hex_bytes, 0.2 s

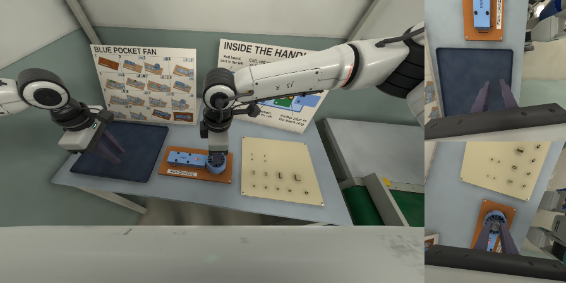R 14 423 235, 0 100 -1, 1 -1 -100, 25. L -325 425 240, 0 100 0, 3 0 -100, 29. Base. Head 0 55. Camera 495, 0 82 57, 100 0 0

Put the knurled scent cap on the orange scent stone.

7FF8058008127FCD8DDFC800800800800800800C6D800800800800800
